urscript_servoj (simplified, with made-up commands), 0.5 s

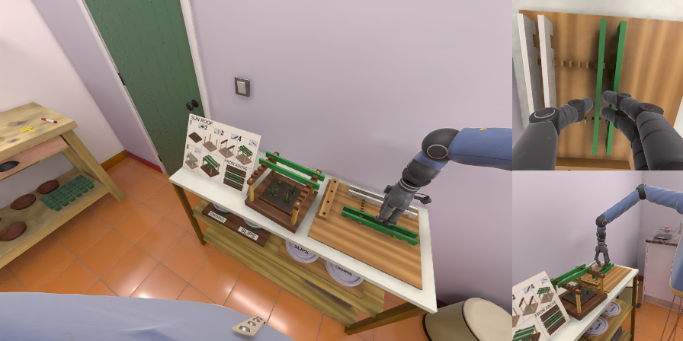R joints 104 37 -125 106 -62 4 -22, 740 -232 71, 0 0 -100, -100 3 0, 15, tips 0 -20 177, 15 18 178, -15 18 178. Torso joints 747. Base. Camera 130 31 746, 63 33 -70, 46 -89 -1
servoj([1.8219, 0.6456, -2.1763, 1.8442, -1.0840, 0.0673, -0.3832])
rq_move(230)
set_thumb([0.000, -0.020, 0.177])
set_index([0.015, 0.018, 0.178])
set_middle([-0.015, 0.018, 0.178])
set_torso([0.747])
set_base([0.000, 0.000, 0.0000])

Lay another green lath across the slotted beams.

servoj([1.7859, 0.6412, -2.1809, 1.8290, -1.0649, 0.0411, -0.3918])
rq_move(238)
set_thumb([0.000, -0.016, 0.177])
set_index([0.015, 0.013, 0.178])
set_middle([-0.015, 0.013, 0.178])
